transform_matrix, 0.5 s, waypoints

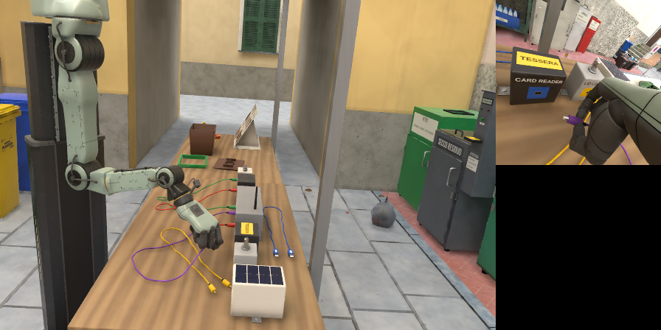R 490 234 52, 1 14 -99, 99 16 3, 0, tips 21 42 128, 26 68 130, 8 54 77, -14 51 68. Base. Camera 1423 -450 697, -71 64 -29, 65 76 7
matrix: -0.160 0.987 0.013 0.490 0.978 0.157 0.137 0.234 0.133 0.035 -0.990 0.052; gripper: 0.000; thumb: 0.021 0.042 0.128; index: 0.026 0.068 0.130; middle: 0.008 0.054 0.077; ring: -0.014 0.051 0.068
base: 0.000 0.000 0.000

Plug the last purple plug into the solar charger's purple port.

matrix: 0.436 0.896 0.088 0.592 0.892 -0.443 0.092 0.157 0.121 0.038 -0.992 0.057; thumb: 0.025 0.062 0.116; index: 0.029 0.048 0.118
